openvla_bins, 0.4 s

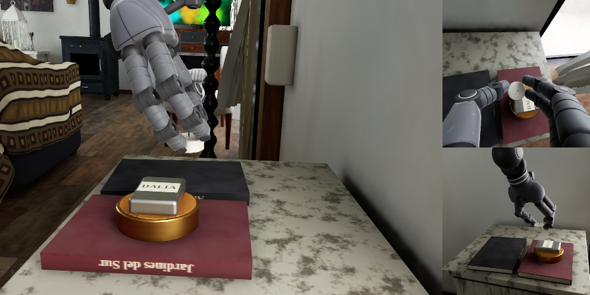R -36 -24 490, 44 90 3, -22 14 -97, 27, tips 0 -25 177, 15 21 177, -15 28 179. Camera 238, 4 -96 -26

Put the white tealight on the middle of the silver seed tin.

110 137 110 129 132 128 23 128 127 129 128 129 129 128 129 128
